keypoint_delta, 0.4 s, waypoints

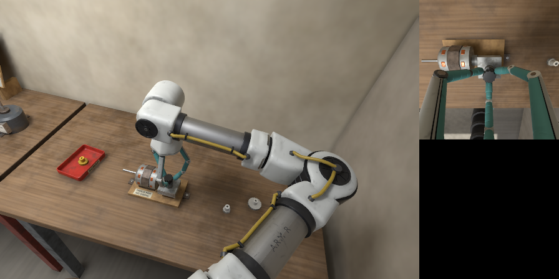R -75 600 447, 0 100 0, 72 0 -70, 26, tips 0 -19 198, 17 10 198, -17 10 198. Base. Camera 703, 6 68 73, 100 -9 0

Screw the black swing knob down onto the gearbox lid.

R500500500497500487504500513t500500500i500500500m501500500 B500500500
